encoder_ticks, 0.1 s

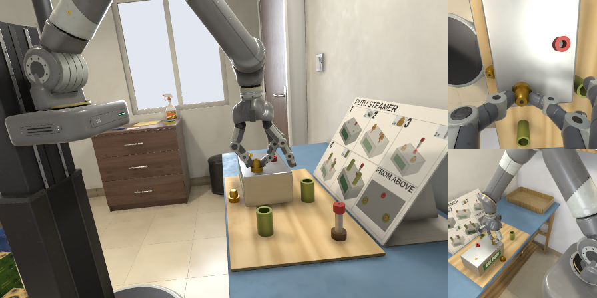R joints 5 39 12 109 -23 39 4, 578 44 939, 0 0 -100, 100 3 0, 18, tips 0 -23 175, 30 98 175, 0 18 177, -30 95 176. Torso joints 859. Base. Camera 612 -682 1179, -16 95 -26, 98 14 -11
2100,2491,2179,3283,1785,2493,2091,18,0,-23,175,30,98,175,0,18,177,-30,95,176,859,0,0,2048

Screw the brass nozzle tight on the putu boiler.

2050,2487,2117,3281,1855,2487,2345,3,0,5,163,30,95,176,0,-21,156,-30,96,176,860,0,0,2048
